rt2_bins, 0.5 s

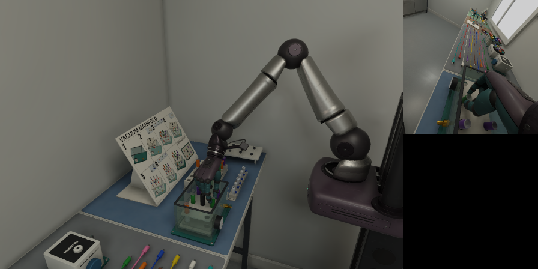R 438 249 98, -13 7 -99, 15 99 5, 7, tips 15 31 124, 16 61 126, 6 45 62, -10 43 56, -22 42 51. Base. Camera 112 912 643, 44 -81 -39, -88 -48 -1

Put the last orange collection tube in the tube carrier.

0 149 94 160 130 140 115 224 128 128 128 128 131 128 128 126 134 128 126 133 129 126 134 128 128 128
